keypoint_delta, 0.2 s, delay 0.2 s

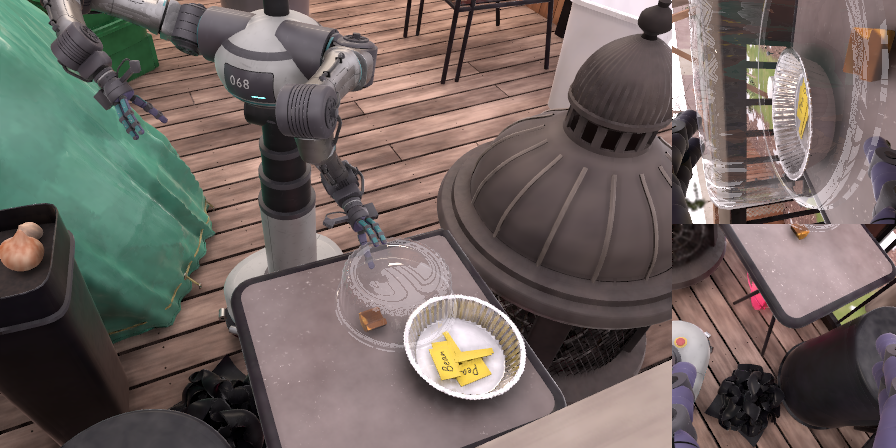R -328 535 780, 65 67 -36, -16 -34 -93, 83, tips 0 -50 96, 8 49 97, -8 49 97. L 75 716 641, 37 26 -89, -10 97 24, 79, tips 0 46 97, 8 -45 97, -8 -44 97. Camera 1539, 0 71 71, 100 -1 0

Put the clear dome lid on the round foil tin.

R500500500 L574504470498483492493511501t500495502i500505501m500505501
